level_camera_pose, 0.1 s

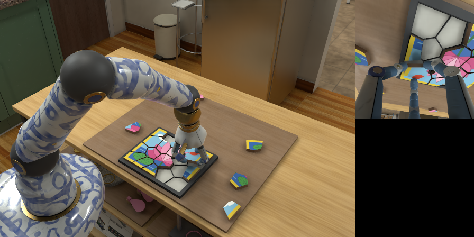R 36 771 775, 10 98 15, -64 -5 77, 41, tips 0 -26 145, 26 15 146, -26 13 146. Base. Camera 828, -1 62 78, 100 2 0
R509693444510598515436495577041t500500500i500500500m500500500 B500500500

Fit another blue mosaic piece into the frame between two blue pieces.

R511693443510598516432495573026t500502500i486497496m515497495
